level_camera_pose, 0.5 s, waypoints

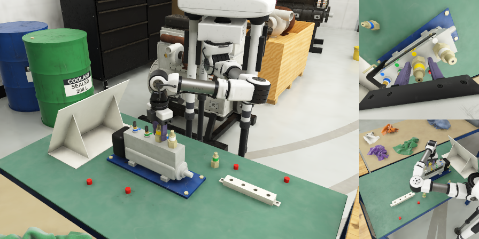R -69 625 1004, 0 100 0, 58 0 -81, 44. Base. Camera 809, 1 48 87, 100 -1 0
R483656501500600500558500419044 B500500500

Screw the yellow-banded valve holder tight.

R482656501500600500594500466044
